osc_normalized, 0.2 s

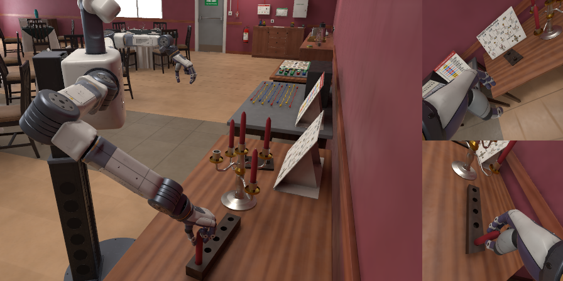R 347 -553 125, 0 0 -100, 94 34 0, 15, tips 15 31 125, 24 61 126, 7 61 125, -10 40 66, -22 39 60. L 429 400 373, 0 0 -100, -91 42 0, 55, tips 15 -12 125, 24 -82 125, 6 -82 126, -10 -40 66, -21 -39 59. Base. Camera 223 -1291 769, 19 90 -40, 98 -20 2

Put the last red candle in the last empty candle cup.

[0.000, 0.000, 0.000, 0.000, 0.000, 0.000, 1.00, -0.001, 0.012, -0.003, 0.003, 0.000, -0.004, 0.000, 0.000, -0.005, 0.000, 0.000, -0.015, 0.004, -0.003, -0.010, 0.000, 0.000, 0.000, 0.000, 0.000, 0.000, -0.15, 0.000, 0.000, 0.000, 0.000, 0.000, 0.000, 0.000, 0.000, 0.000, 0.000, 0.000, 0.000, 0.000, 0.000, 0.000, 0.000, 0.000, 0.000]
